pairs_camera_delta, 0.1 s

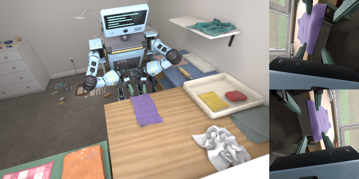R -19 26 1119, 44 80 -41, 2 -46 -89, 51. L 80 31 1120, 6 89 -46, -1 46 89, 51. Base. Camera 1488, -8 -77 -63

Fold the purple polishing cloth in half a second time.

R: position x=+2 y=+8 z=+8 rotation rx=+0.0 ry=-0.1 rz=+0.0 | L: position x=+4 y=+6 z=-15 rotation rx=+0.0 ry=+0.1 rz=+0.0 | base forward=+0 left=+0 turn_left=+0.0
